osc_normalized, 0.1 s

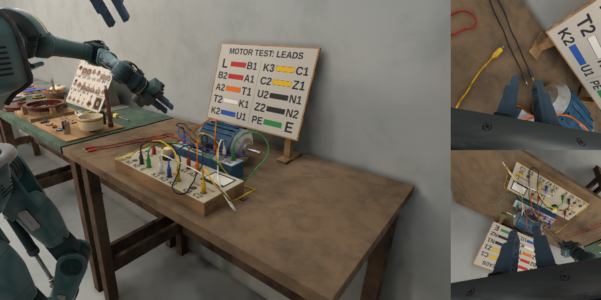R 426 -195 469, 35 34 -87, -93 19 -31, 20. L 472 314 165, 62 39 -68, 78 -37 50, 20. Base. Camera 556 -858 456, 11 92 -37, 99 -11 0

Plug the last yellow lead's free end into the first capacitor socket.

[0.000, 0.000, 0.000, 0.000, 0.000, 0.000, 0.63, 0.007, 0.083, -0.096, 0.127, 0.079, -0.114, 0.63, 0.000, 0.000, 0.000]
